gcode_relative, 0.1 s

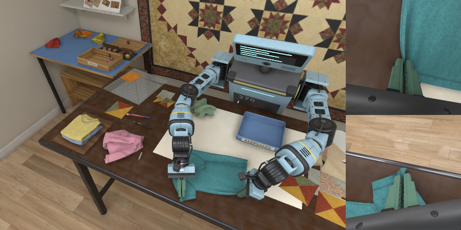R 811 -139 18, 57 31 -76, 46 -89 -1, 4. L 696 80 17, 7 -38 -92, -97 -22 2, 5. Base. Camera 1242 58 900, -65 -35 -68, -46 89 -1

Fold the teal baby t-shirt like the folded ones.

T1 G91 G1 X-0.2 Y0.4 Z-0.4 A0.0 B0.0 C0.0 S6.6
T2 G91 G1 X-0.5 Y-0.3 Z0.0 A0.0 B0.0 C0.0 S6.3
